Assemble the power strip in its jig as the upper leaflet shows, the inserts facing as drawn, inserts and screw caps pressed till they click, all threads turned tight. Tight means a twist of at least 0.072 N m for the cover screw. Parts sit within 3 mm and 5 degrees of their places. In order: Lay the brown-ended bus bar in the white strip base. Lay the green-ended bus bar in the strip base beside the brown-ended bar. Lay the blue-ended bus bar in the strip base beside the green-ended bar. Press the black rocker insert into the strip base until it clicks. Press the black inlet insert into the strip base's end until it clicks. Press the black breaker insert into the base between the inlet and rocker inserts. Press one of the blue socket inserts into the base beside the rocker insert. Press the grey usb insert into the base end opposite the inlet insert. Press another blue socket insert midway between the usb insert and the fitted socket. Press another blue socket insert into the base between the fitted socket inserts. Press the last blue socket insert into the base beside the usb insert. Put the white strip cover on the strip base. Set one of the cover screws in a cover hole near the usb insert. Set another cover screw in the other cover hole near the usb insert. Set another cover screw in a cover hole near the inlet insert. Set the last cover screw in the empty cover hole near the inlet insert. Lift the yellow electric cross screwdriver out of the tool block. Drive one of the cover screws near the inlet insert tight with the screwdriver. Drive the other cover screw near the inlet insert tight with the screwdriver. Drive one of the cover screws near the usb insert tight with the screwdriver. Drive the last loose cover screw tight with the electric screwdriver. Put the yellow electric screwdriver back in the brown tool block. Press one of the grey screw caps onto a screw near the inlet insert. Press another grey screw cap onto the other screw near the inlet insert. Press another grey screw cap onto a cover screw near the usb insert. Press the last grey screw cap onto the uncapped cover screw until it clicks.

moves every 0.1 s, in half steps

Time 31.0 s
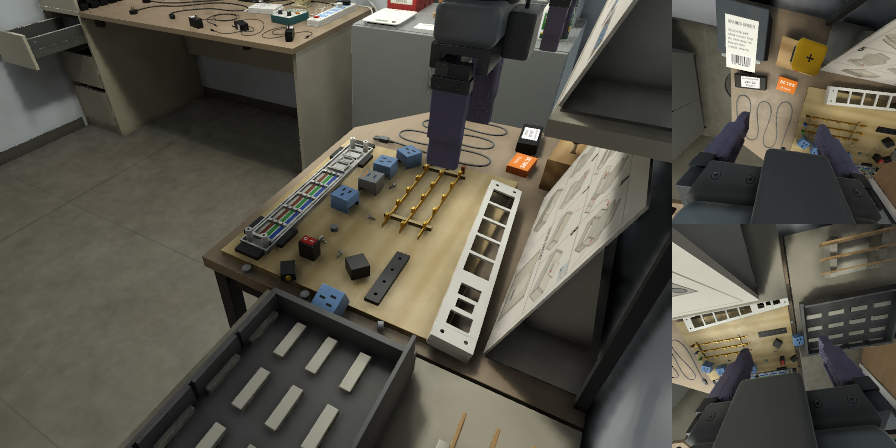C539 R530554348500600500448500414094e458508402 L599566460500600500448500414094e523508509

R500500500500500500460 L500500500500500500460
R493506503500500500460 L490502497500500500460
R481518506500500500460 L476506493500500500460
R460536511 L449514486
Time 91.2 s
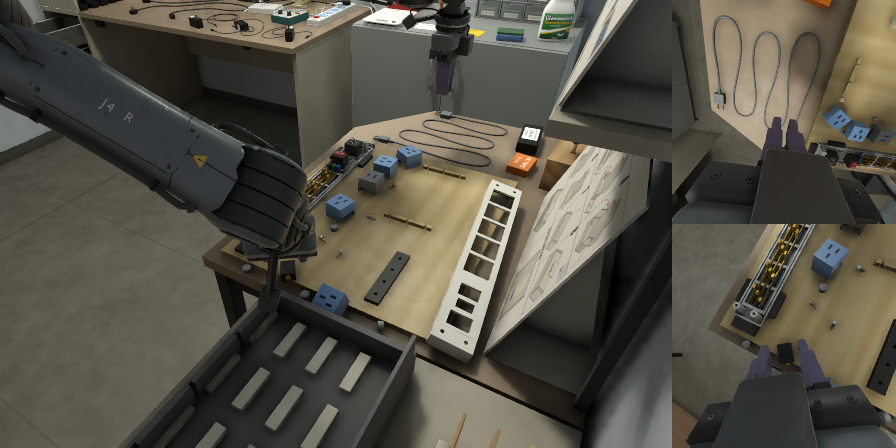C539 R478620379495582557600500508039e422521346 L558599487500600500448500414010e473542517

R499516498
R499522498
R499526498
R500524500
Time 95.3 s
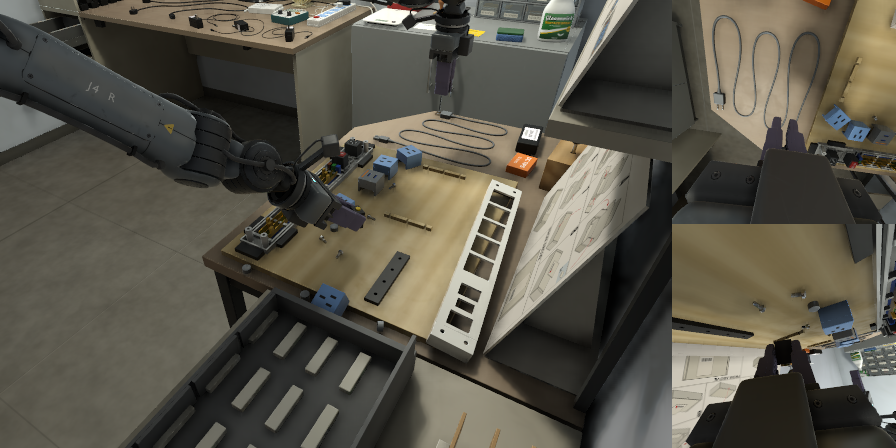C539 R506616397568564534455500589023e416516343 L558599487500600500448500414010e473541517

R506528506509494483500
R502534503505498492500
R498536501
R499528498
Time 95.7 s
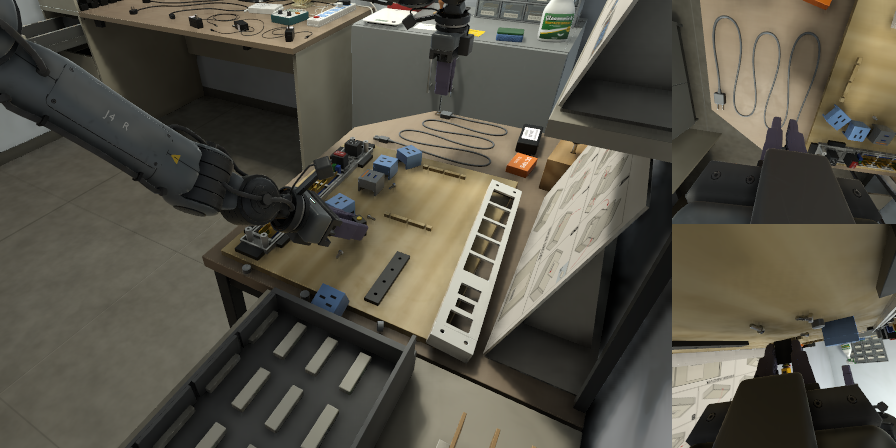C539 R507623398572557540452500588023e418522348 L558599487500600500448500414010e473541517

R502518499
R502508499
R500502500
hold
hold
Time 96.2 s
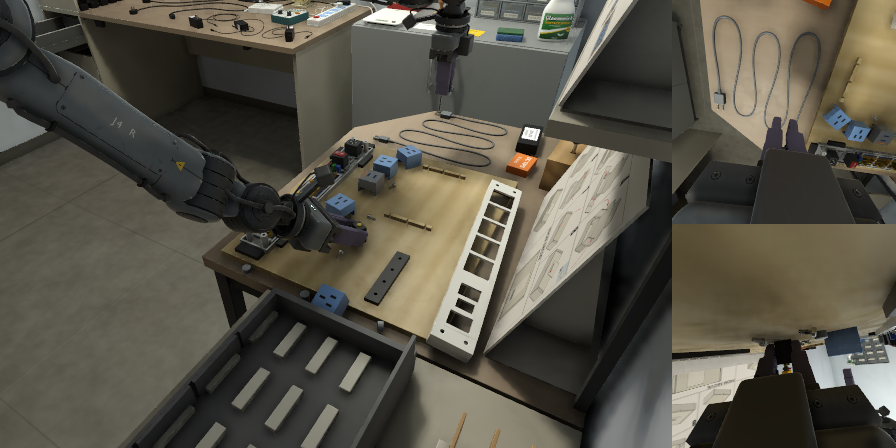C539 R507625398572557539452500588023e419523349 L558599487500600500448500414010e473541517

R500500500500500500510
R500500500500500500508
hold
hold
L500500500500500500530
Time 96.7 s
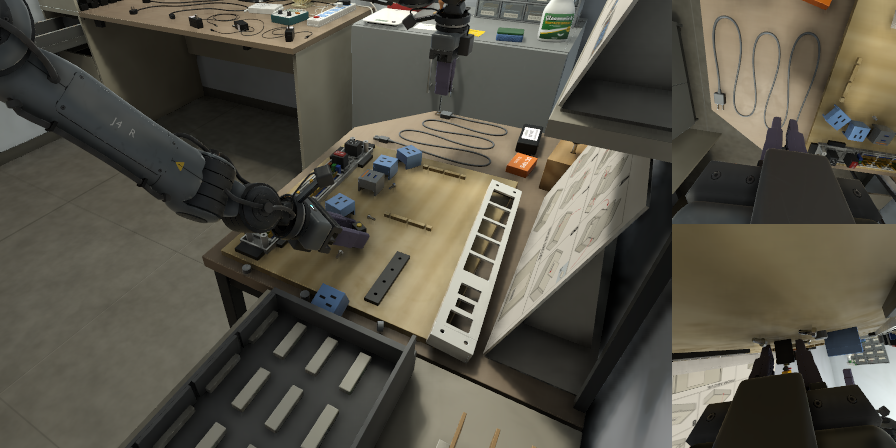C539 R507625398572557539452500588033e419523349 L558599487500600500448500414010e473541517

R500492500 L494502490500506500500
R500482500 L486504476500516500500
R501466497 L474508453500532500500
R500452496498502501500 L460512430500548500500
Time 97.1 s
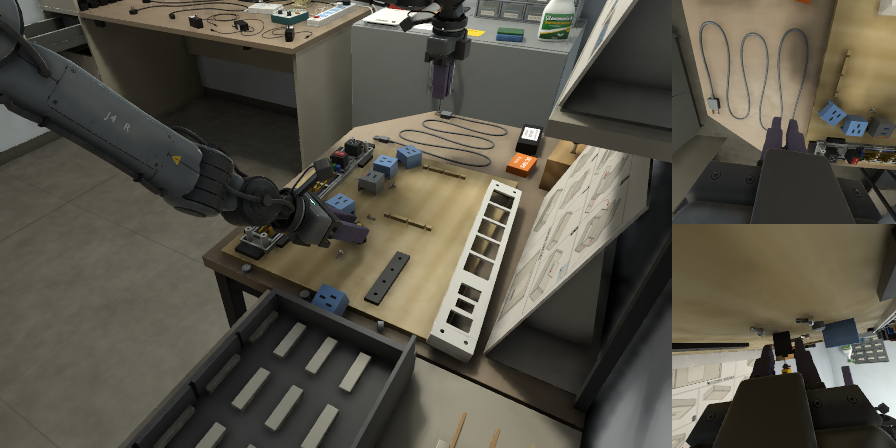C539 R507621398572557539452500588031e418521347 L555600481500600500437500422017e473541519

R498452489498514504500 L452516412500558500500
R496458481497528507500 L446516402498566501500
R493472469497544511500 L443516397498570501500
R490484457497558514500 L442518395498570501500
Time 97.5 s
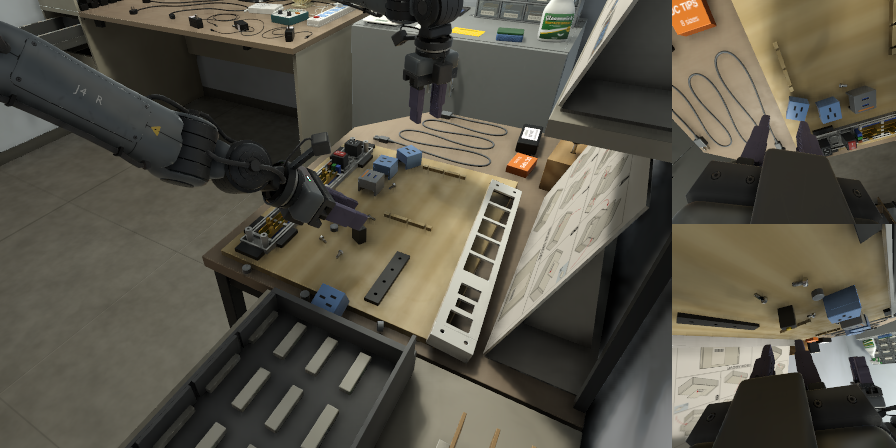C539 R506612394575562523471500596031e411516344 L543604461500600500408500460040e480542524

R490492452498566515500 L443518397500570500500
R487496452499570517500 L443516397498570501500
R484496451501572518500 L442516395498570501500
R480496451504572519500 L440516393498570501500
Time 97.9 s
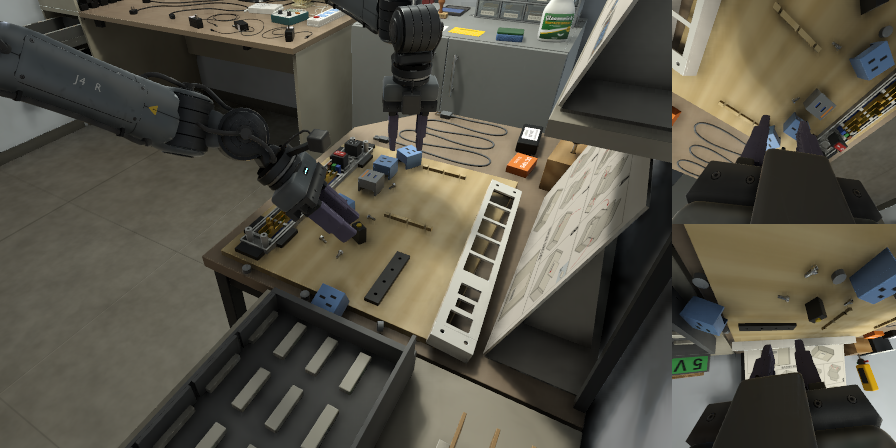C539 R503611383568572485522500598031e406521351 L530608438500600501401500513040e491544518

R478496452506572517500 L443516394498570501500
R479498454508572516500 L443516394498568501500
R479498457511572514500 L443518397498568501500
R480496459513570513500 L444518399498568501500
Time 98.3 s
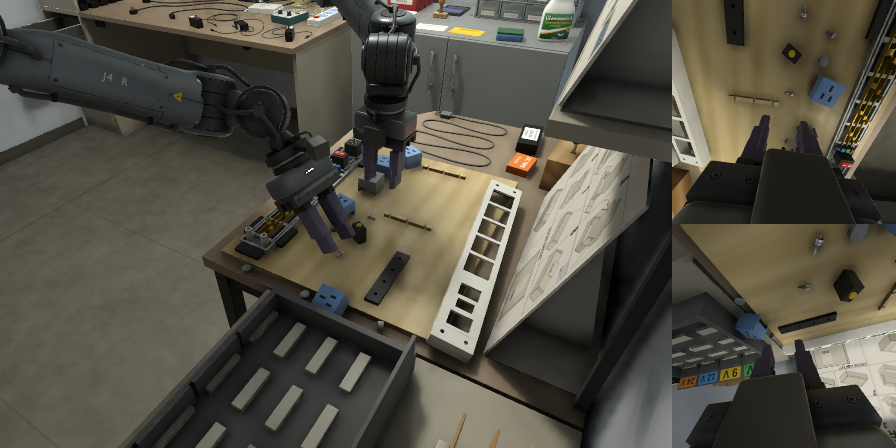C539 R498610373543581459569499572031e407527359 L517612416500600500421500561040e501544501

R479496461514570512500 L450516409498560501500
R479496461515572510500 L458516427500550500500
R480496463516572507500 L472516454500534500500
R479496466518572506500 L486512473498518501500
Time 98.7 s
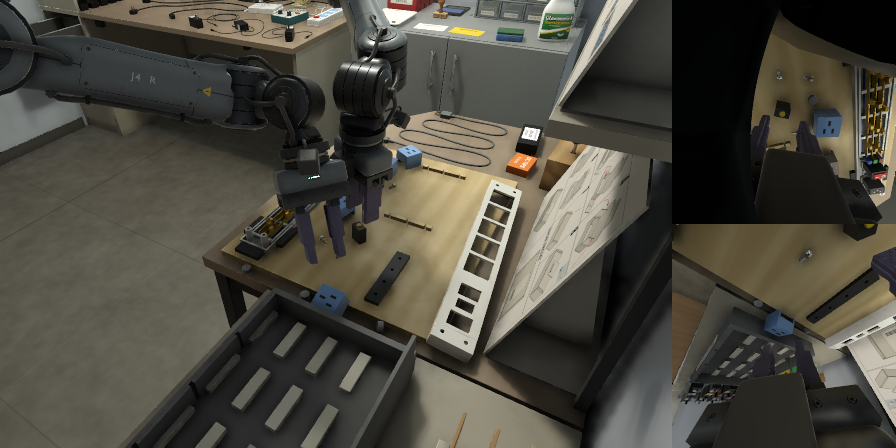C539 R494609364513588455596499527031e410532366 L508616399501600501449500586040e506540485

R480496467518570503500 L496508489
R483494468519570500500 L498502497
R482494466518570499500 L497500499500500500500
R483494468517570494500
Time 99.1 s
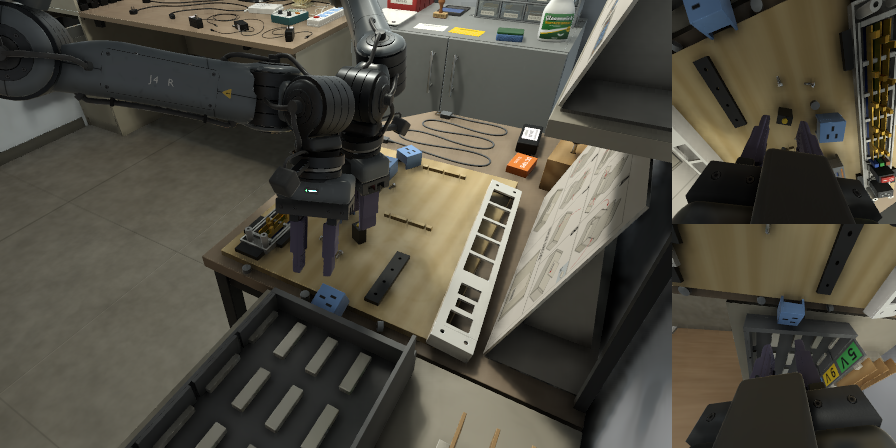C539 R489608357491594468596500473031e412538377 L507617398500600500452500588040e507540483

R486494469516570492500
R485496472515570491500
R489494469513570490500e532514530
R488494468512570488500e535512523
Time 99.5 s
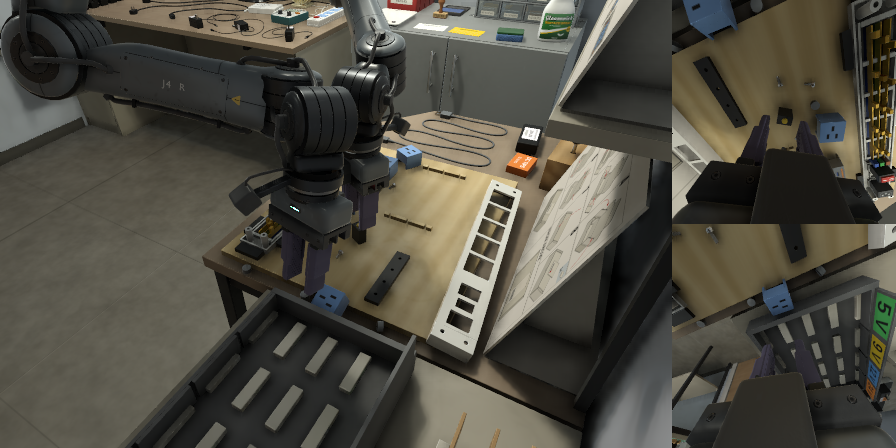C539 R486606351486598486568500427031e417542387 L507617398500600500452500588040e507540483

R491492466510570485500
R492492467507568484500
R493494469505564485500
R494494471503560486500
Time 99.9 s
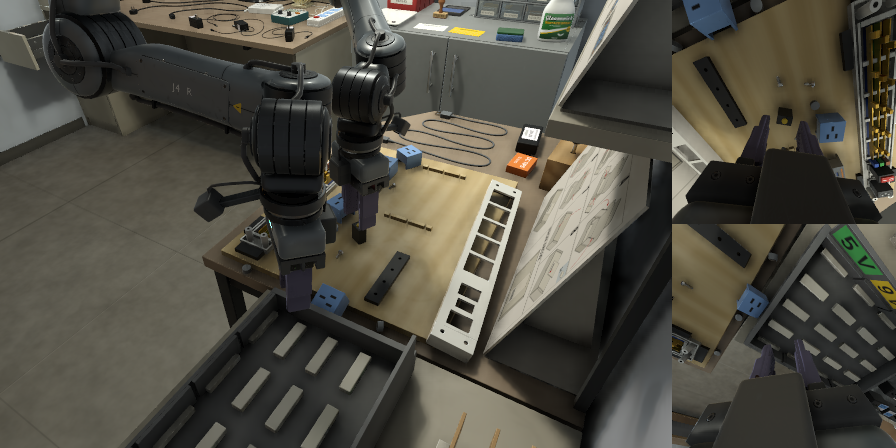C539 R484605343494600499523500403031e425544394 L507617398500600500452500588040e507540483

R496496477501546490500
R495498484500528493500e517502525
R498498492500514496500e507502519
Re500500507
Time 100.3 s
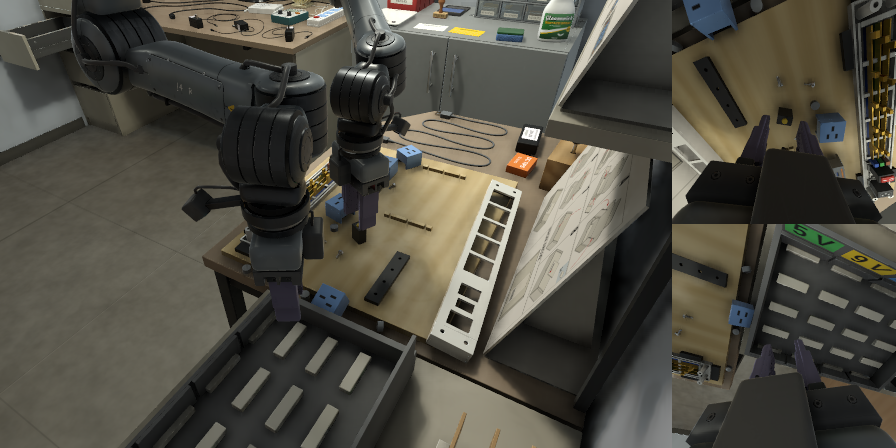C539 R484604340500600500498500400031e429545399 L507617398500600500452500588040e507540483

hold
hold
L500504500
L500510500
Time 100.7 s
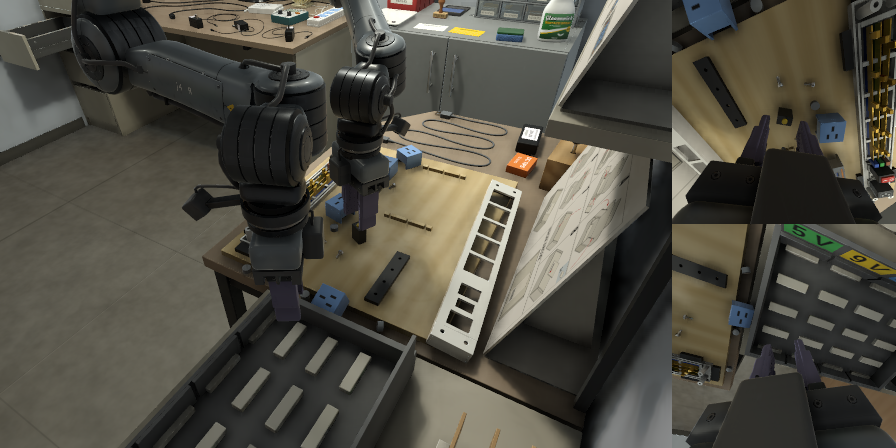C539 R484604340500600500498500400031e429545399 L507617398500600500452500588040e507540483

L500518500
L499524503
L499524503
L501520502
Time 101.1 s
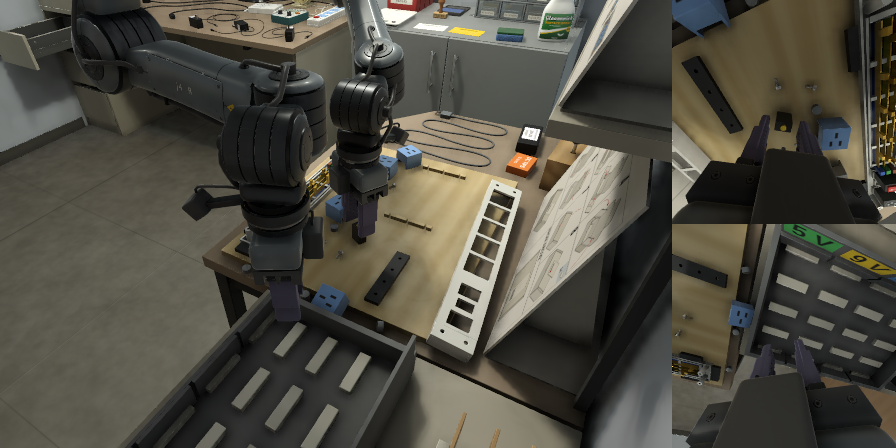C539 R484604340500600500498500400031e429545399 L507622398500600500452500588040e508539482

L502514499
L500510500498500501460
hold
hold
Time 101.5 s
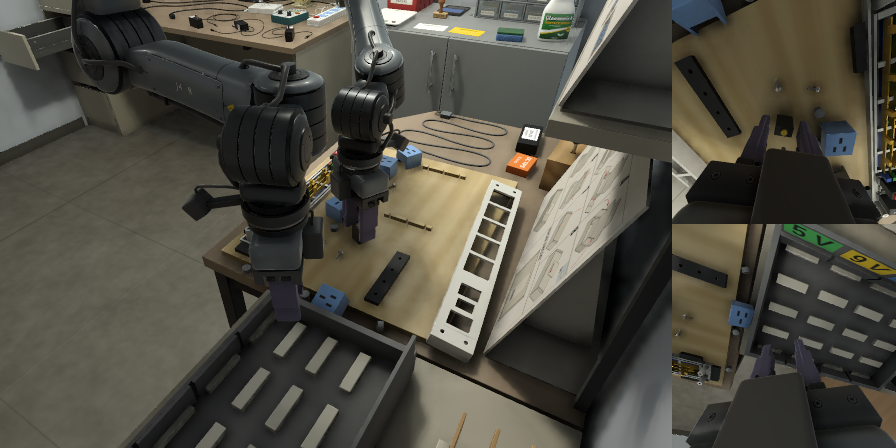C539 R484604340500600500498500400031e429545399 L507624398500600500452500588040e509539482

hold
hold
hold
hold
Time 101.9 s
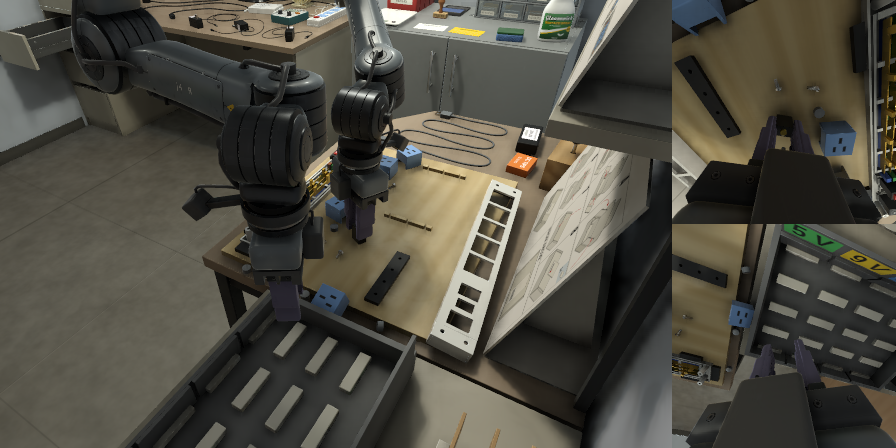C539 R484604340500600500498500400031e429545399 L507624398500600499452500588023e509539482

L500494500
L500484500
L500472500
L500462500
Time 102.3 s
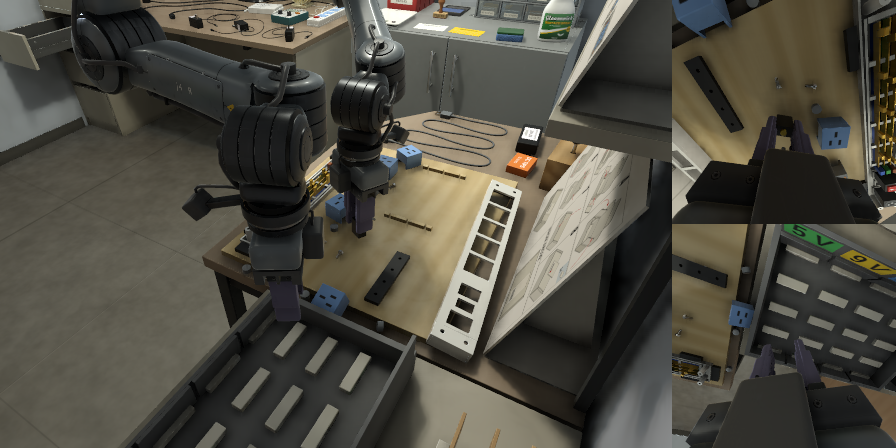C539 R484604340500600500498500400031e429545399 L507620398500600499452501588023e508540483

L500456507502498499500
L498458520502494499500
L497468546500490500500
L497480572501484502500
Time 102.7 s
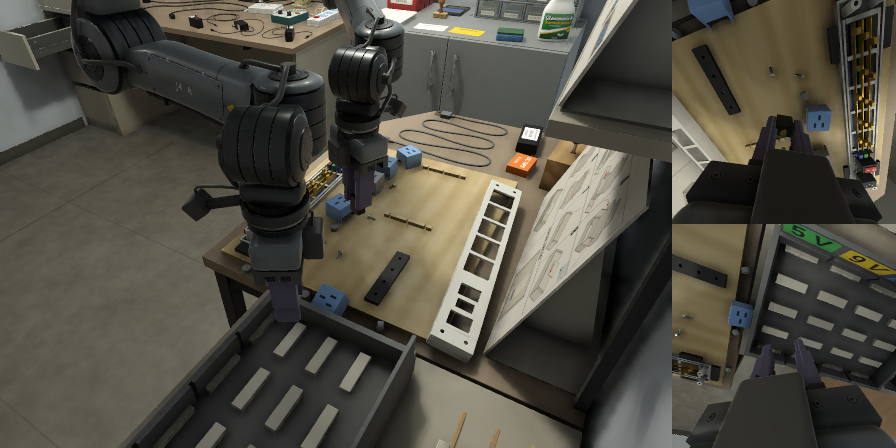C539 R484604340500600500498500400031e429545399 L507611405500600499447501585023e504542490

L494490599501478502500
L493498616502474499500
L492502626502472499500
L492502626500470500500
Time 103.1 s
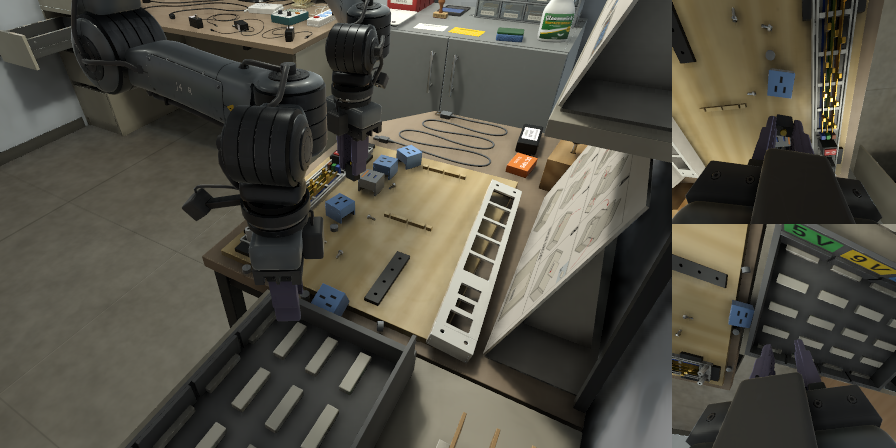C539 R484604340500600500498500400031e429545399 L505610431500600500431500572023e496545514

L493502623500470500500
L493502621502472499500
L493506612500476500500
L493512597500478500500
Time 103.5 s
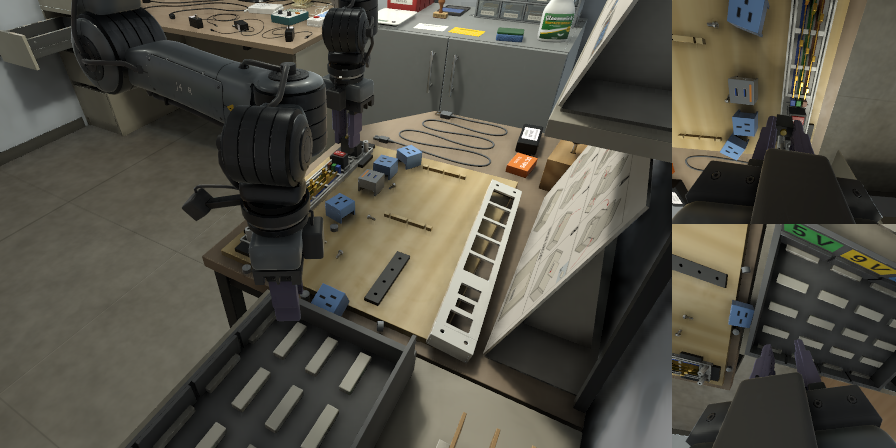C539 R483604340500600500498500400031e429545399 L504611456500600499418501557023e494539540

L496520568501484502500
L498530539501492502500
L500534516500496500500
L501534506
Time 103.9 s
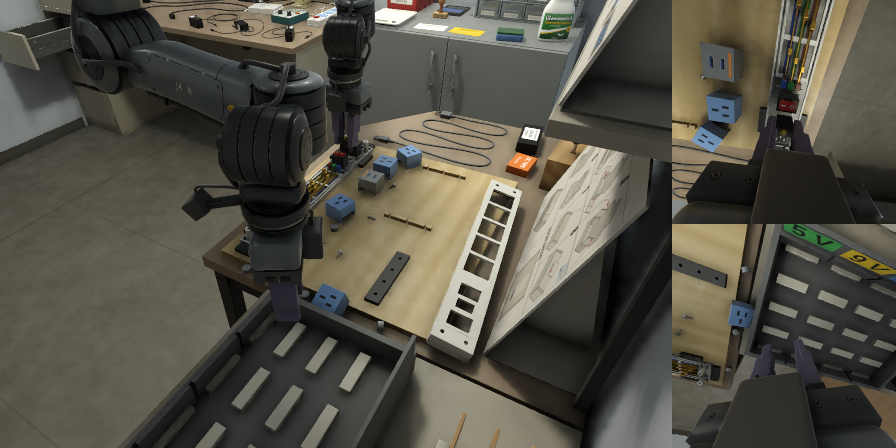C539 R484604340500600500498500400031e429545399 L504618464500600500414500551023e498535549

L500526500
L499516498
L499508498
hold
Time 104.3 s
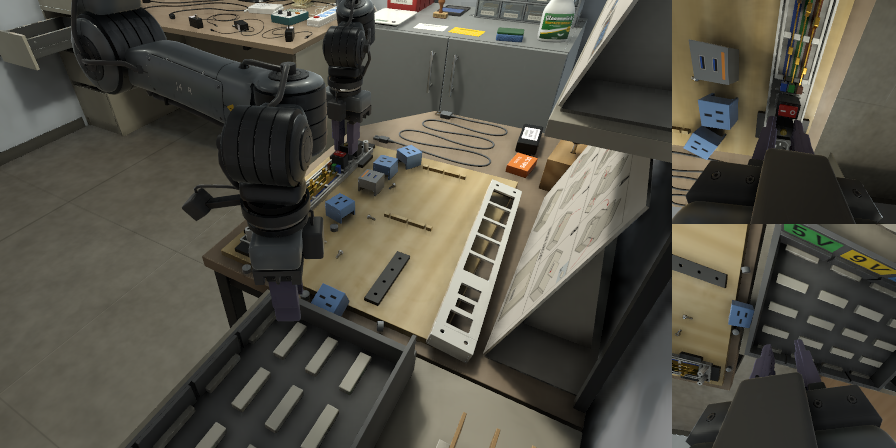C539 R484604340500600500498500400031e429545399 L503621464500600500414500551023e501536548

L500500500
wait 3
L501504502
L501508502
L501512502
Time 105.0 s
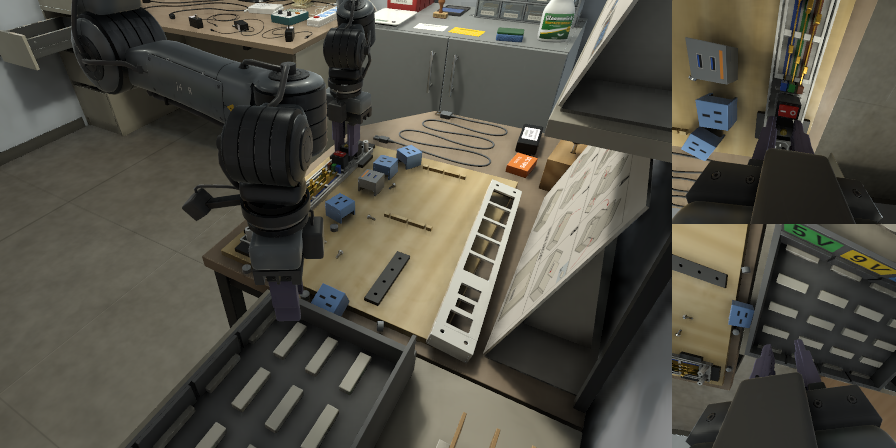C539 R484604340500600500498500400031e429545399 L503622464500600500414500551023e501536548

L500512500
L500512500
L500514500
hold
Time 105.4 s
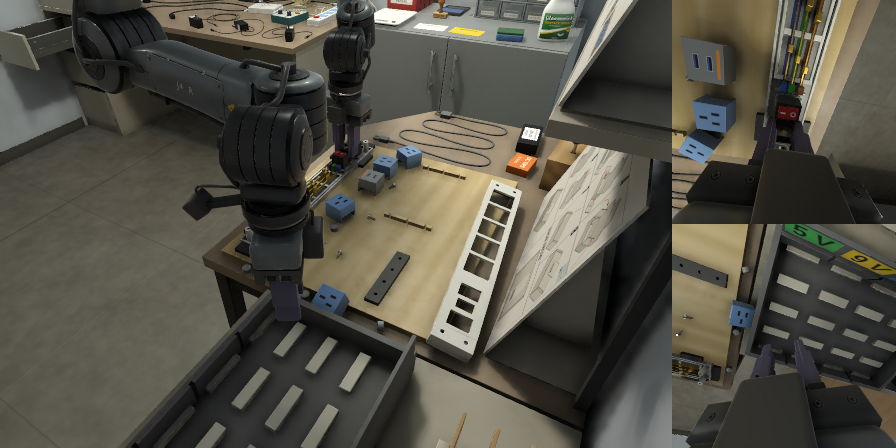C539 R484604340500600500498500400031e429545400 L503623464500600500414500552023e502536547

L500514500
L500512500
L500508500
L500504500
L500502500
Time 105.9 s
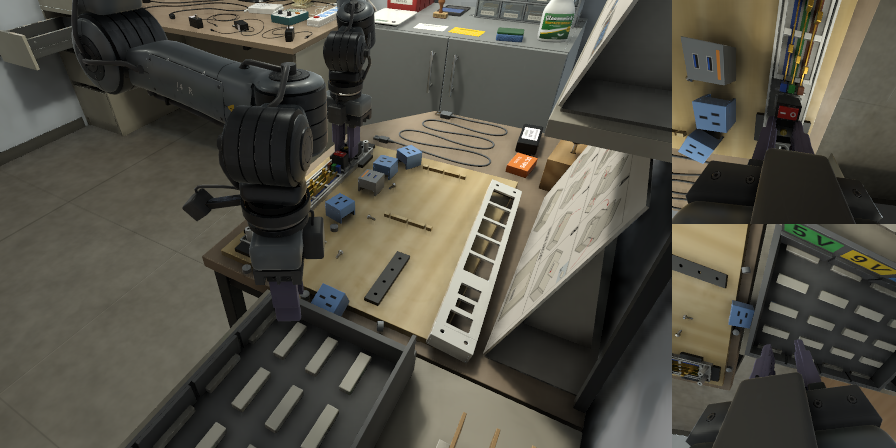C539 R484604340500600500498500400031e429545399 L503623464500600500414500551023e502536548

hold
hold
L500502500502500499510
L500502500502500499508
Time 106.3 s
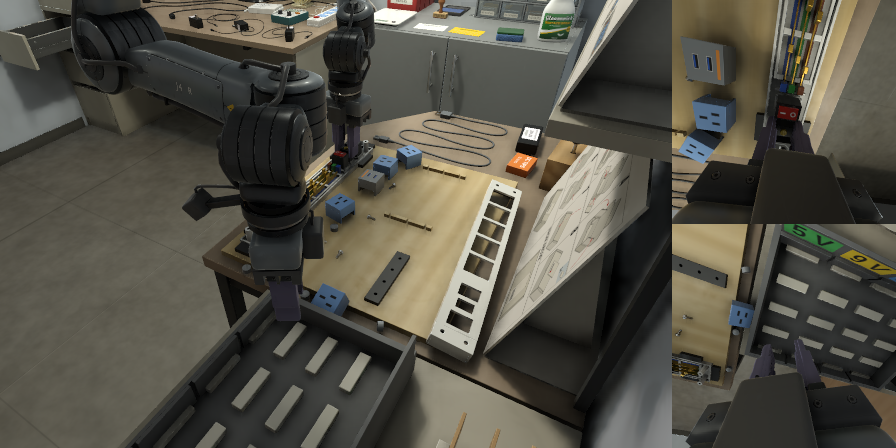C539 R484604340500600500498500400031e429545399 L503623464500600500414500552023e502536547

hold
hold
hold
hold
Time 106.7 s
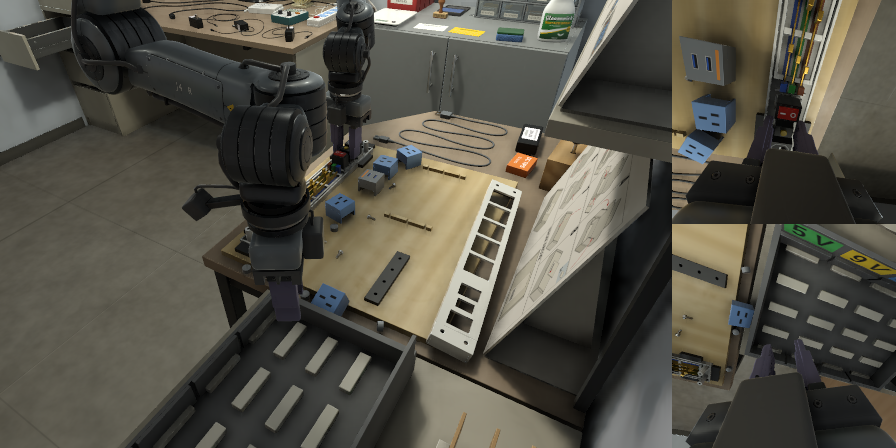C539 R484604340500600500498500400031e429545399 L503624464500600500414500552031e503536547

L500496500500500500525
L500488500
L502476499
L502462496
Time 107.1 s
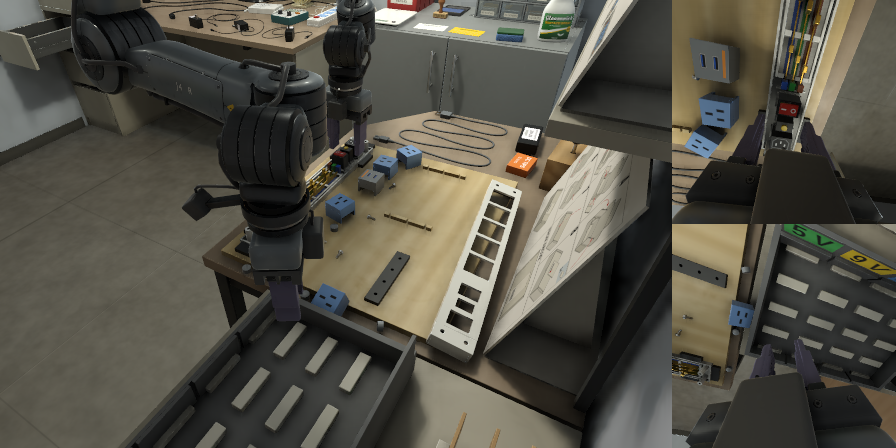C539 R484604340500600500498500400031e429545399 L504620464500600500414500552056e501536548

L516458488
L536462478
L557474466
L572492457
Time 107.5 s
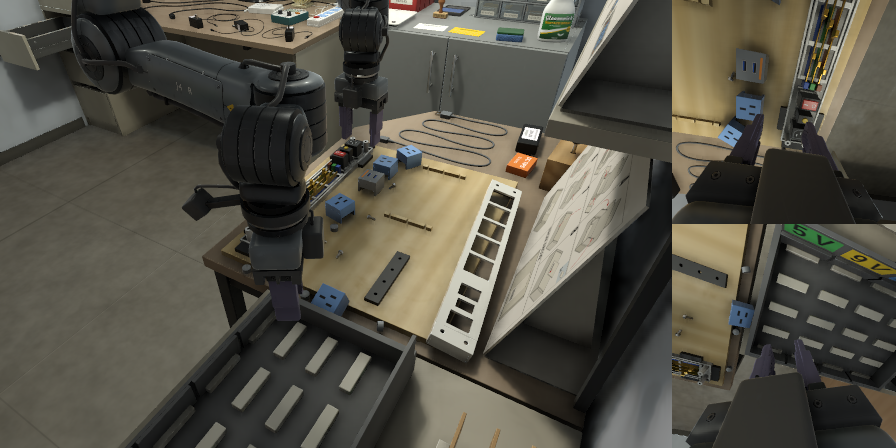C539 R483604340500600500498500400031e429545399 L513613458500600500414500552056e491538543

L572506457
L558514468
L535518481
L516516492
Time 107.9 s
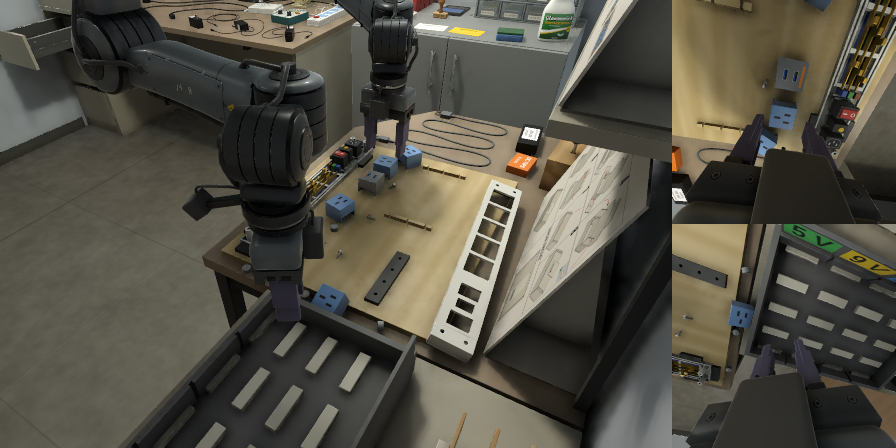C539 R484604340500600500498500400031e429545399 L524616452500600500414500552056e491542531

L503512498
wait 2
L500500500
hold
L500502500
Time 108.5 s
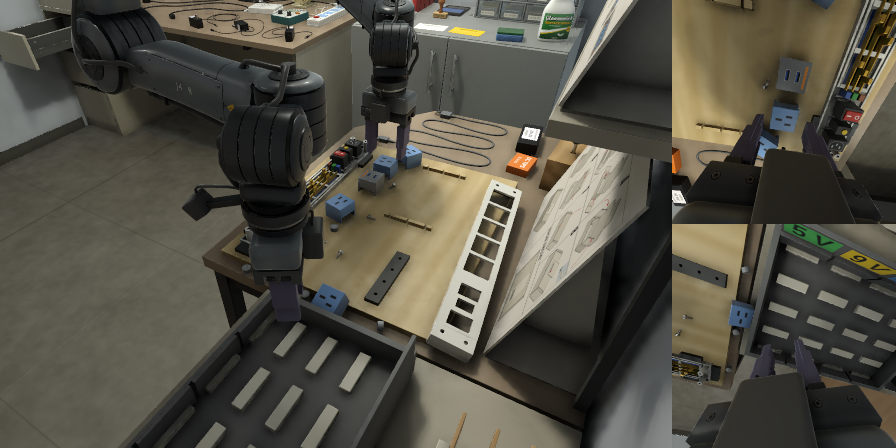C539 R484604340500600500498500400031e429545399 L524617452500600500414500552056e493542532

L499508498
L499514498
L499520498498500501500
L502524499
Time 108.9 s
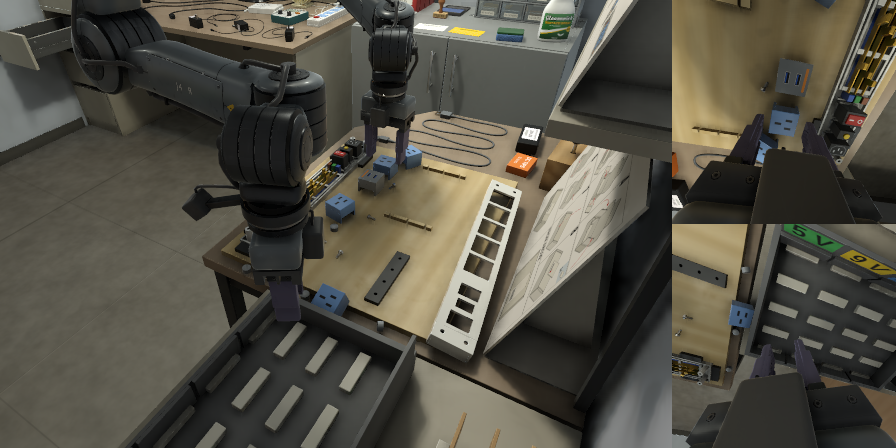C539 R484604340500600500498500400031e429545399 L524620452500600500414500551056e495542532

L500524500
L500520500
L500512500
L500506500500500500460
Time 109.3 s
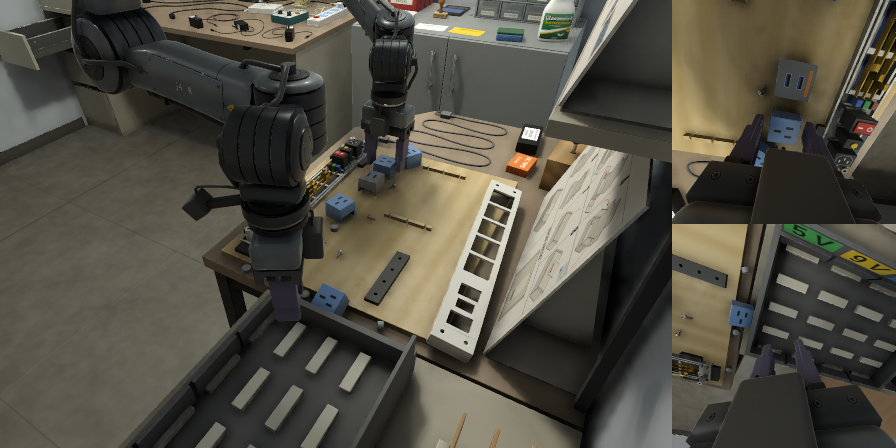C539 R484604340500600500498500400031e429545399 L524624452500600500414500551056e498542532

L500502500500500500460
L500500500500500500460
hold
L500500500500500500460
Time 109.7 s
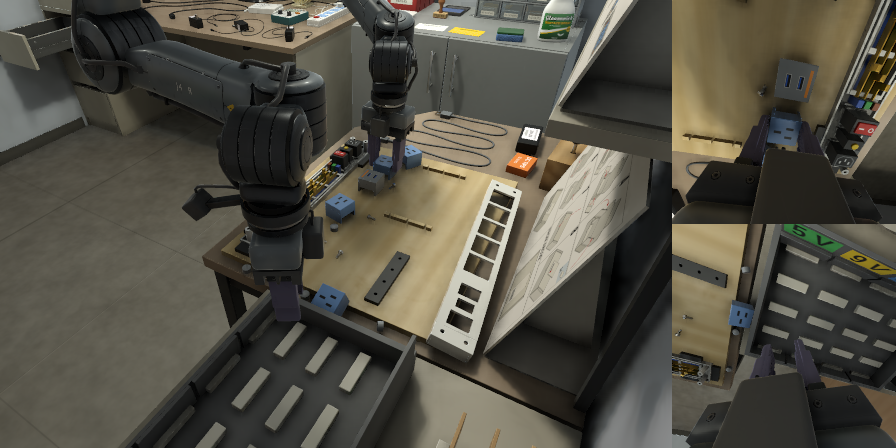C539 R484604340500600500498500400031e429545399 L524624452500600500414500551040e499542532

L500500500500500500490
L500498500500500500490
L500492500500500500490
L500480500
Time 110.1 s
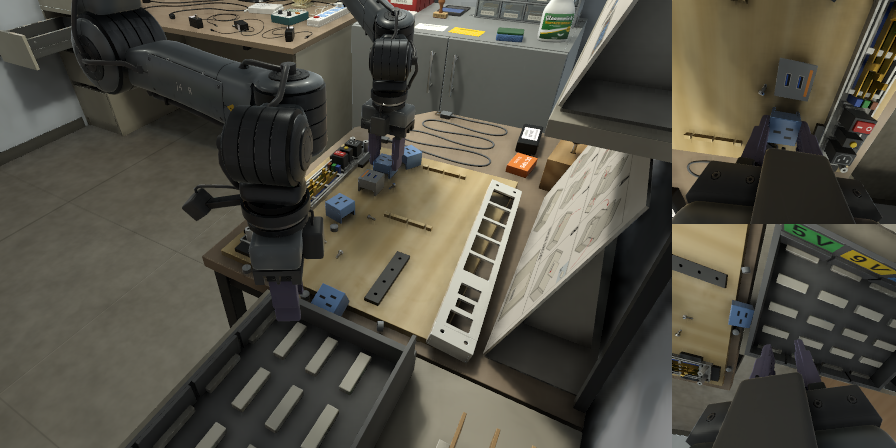C539 R484604340500600500498500400031e429545399 L524623452500600500414500551039e498542532

L500468500
L497460499
L495456499
L479460496
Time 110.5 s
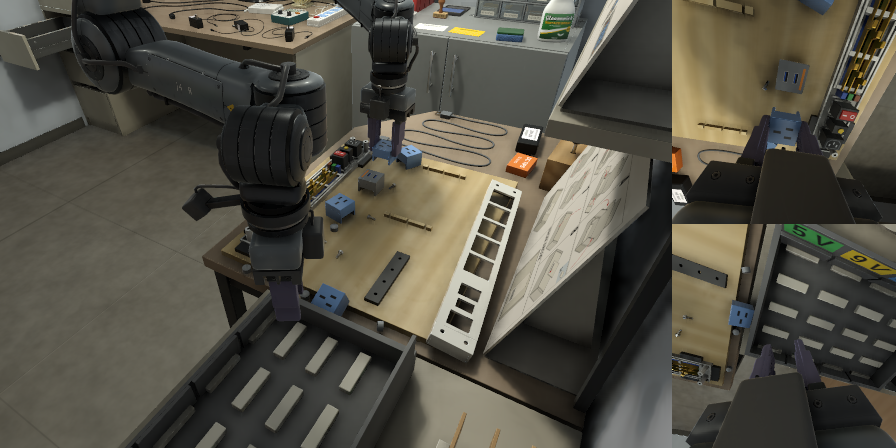C539 R484604340500600500498500400031e429545399 L523614451500600499414500551039e491542531

L457470491
L431480486
L407490481
L400500478
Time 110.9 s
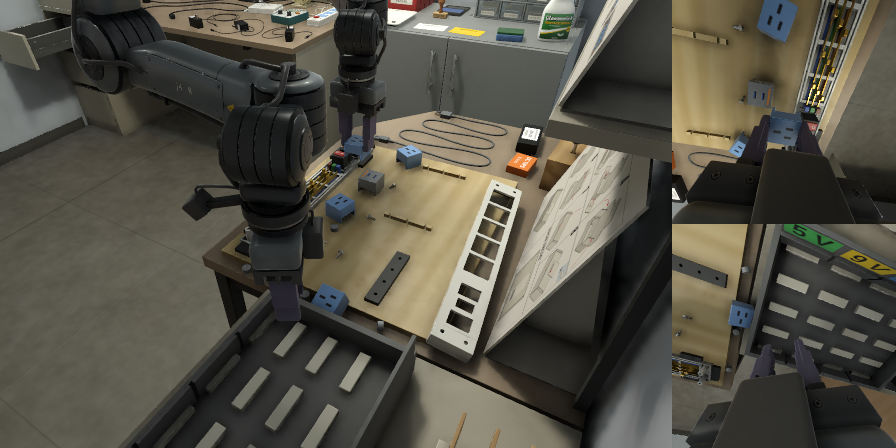C539 R484604340500600500498500400031e429545399 L506610448500600500414500551039e491541534

L409508480
L431518486
L455528492
L479532496
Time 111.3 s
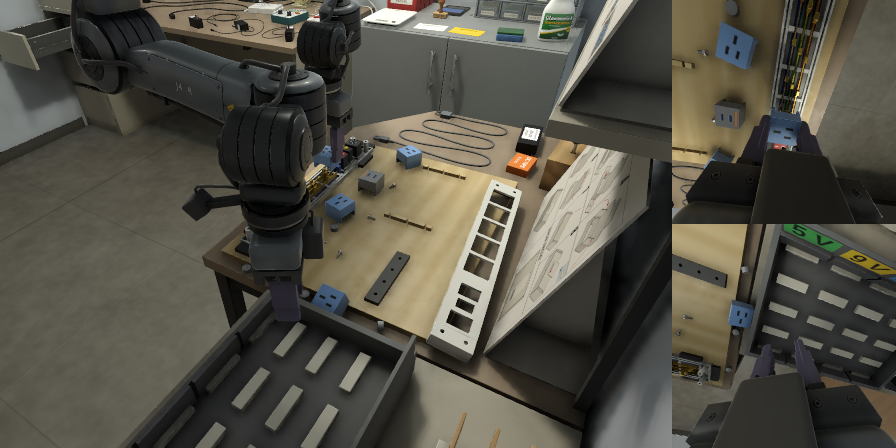C539 R483604340500600500498500400031e429545399 L493615445500600500414500551039e500542532

L493532500
L498528501
L500520500
L500510500
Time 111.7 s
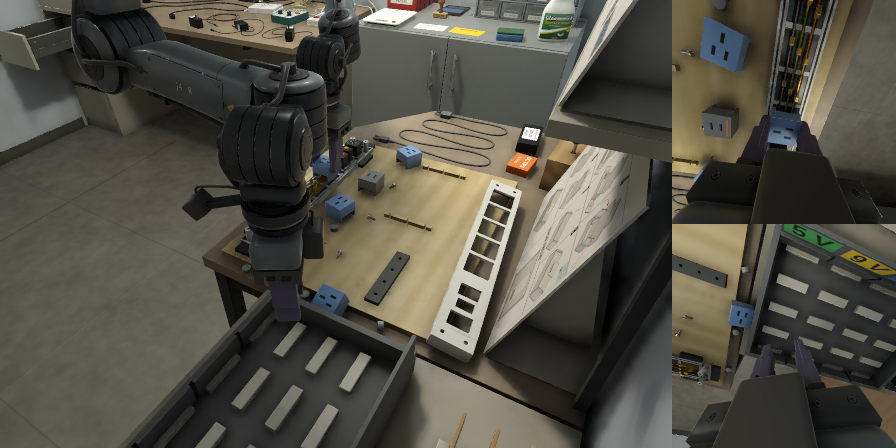C539 R484604340500600500498500400031e429545399 L492620445500600500414500551039e503542531

hold
hold
L502502499
L501504497
L499508498
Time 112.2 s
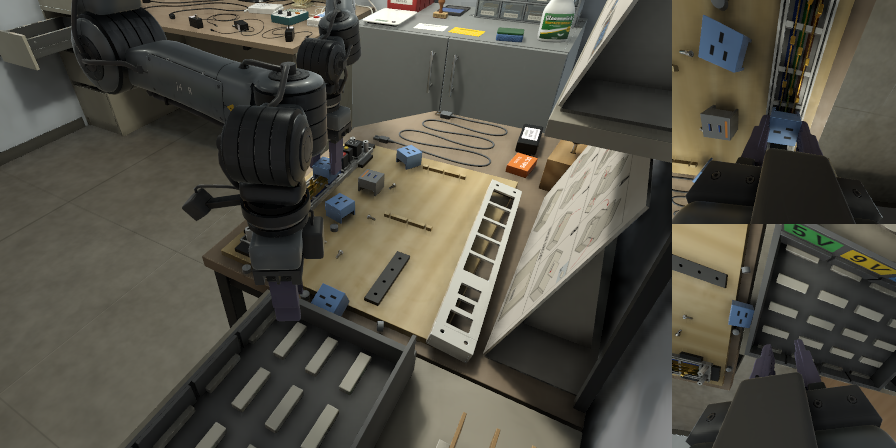C539 R484604340500600500498500400031e429545399 L492621445500600500414500551039e503542531

L499512498
L500514500
L500514500
L500510500
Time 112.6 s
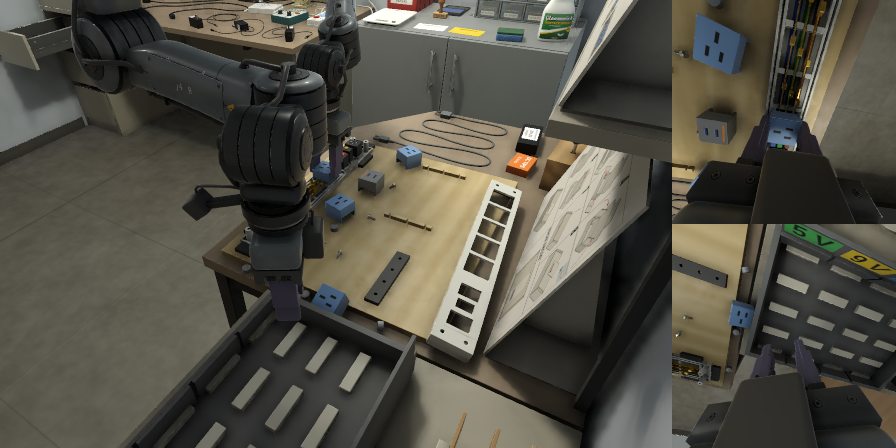C539 R484604340500600500498500400031e429545399 L492623445500600500414500551039e504542530

L500512500
L500514500
L500512500
L500506500
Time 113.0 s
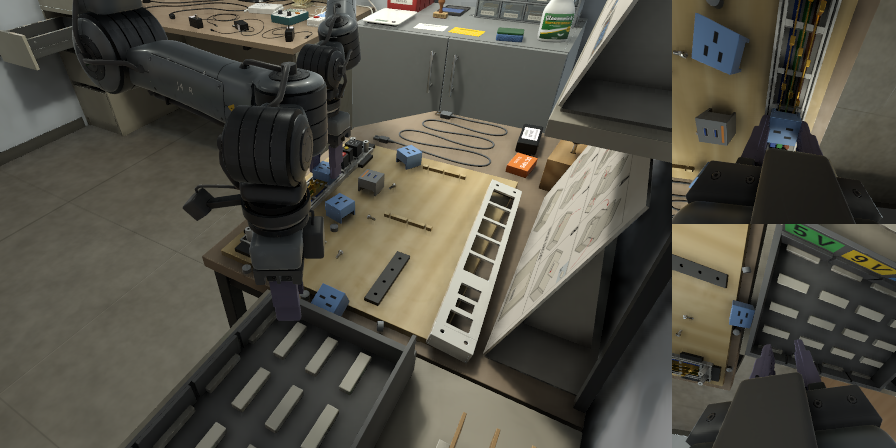C539 R484604340500600500498500400031e429545400 L492623445500600500414500551039e505542530

L500502500
L500500500
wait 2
L500500500500500500510
L500500500500500500508
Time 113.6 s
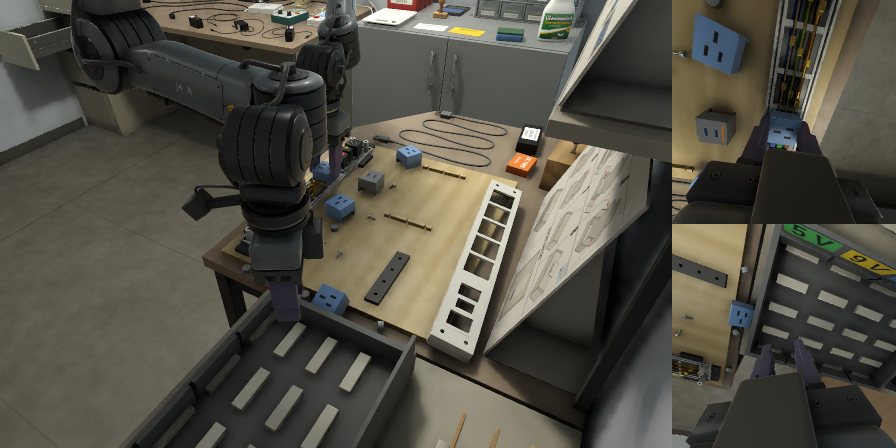C539 R484604340500600500498500400031e429545399 L492623445500600500414500551039e505542530

hold
hold
hold
hold
L500496500500500500509
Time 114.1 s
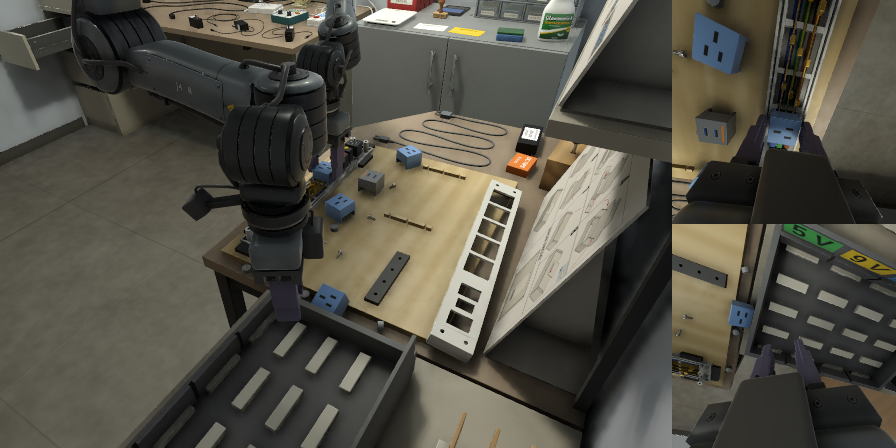C539 R484604340500600500498500400031e429545399 L492623445500600500414500551047e505542530

L500488500
L502474499
L506460499498500501500
L523456491491500505500
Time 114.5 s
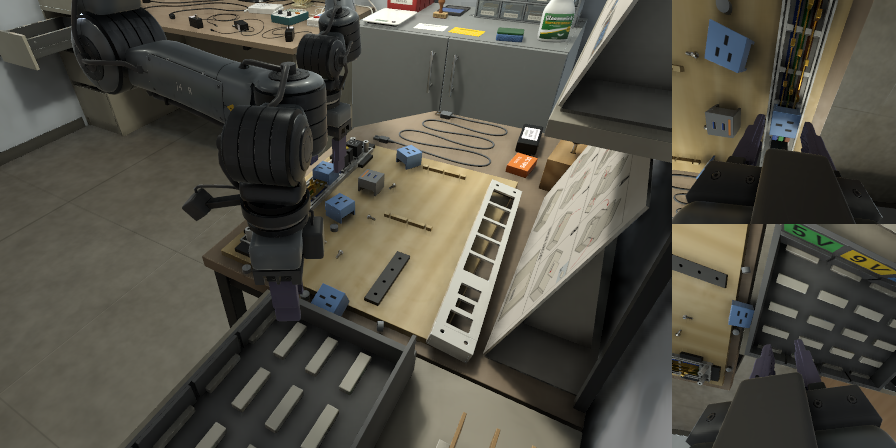C539 R484604340500600500498500400031e429545399 L493618445500600499414500551057e502542532

L546460484483500510500
L571474478476500514500
L588490475469500519500
L581506479471500518500
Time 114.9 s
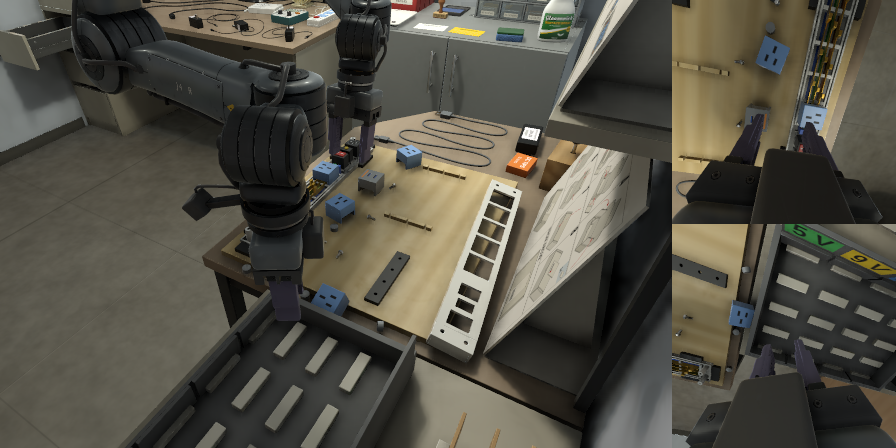C539 R483604340500600500498500400031e429545399 L507612440489598481414500552056e486542530

L559518485479500512500
L539522491488498507500
L517520497495498503500
L504512500
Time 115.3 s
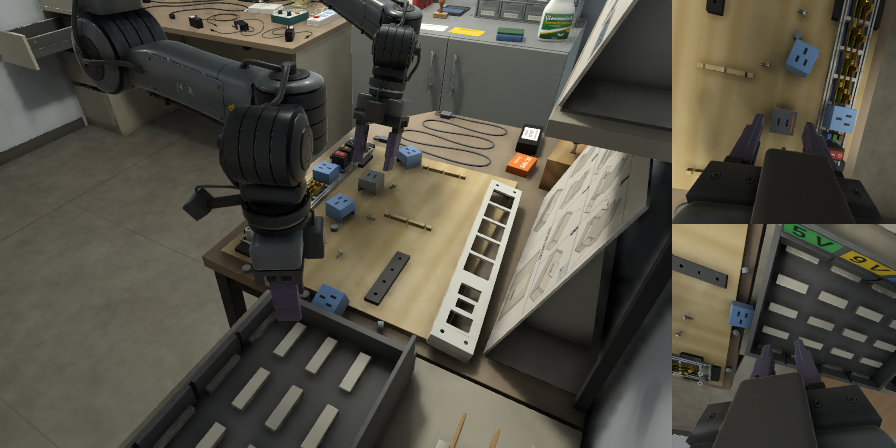C539 R484604340500600500498500400031e429545399 L516616438482594471414500551056e486543525

L501506502
hold
hold
hold
L499504498
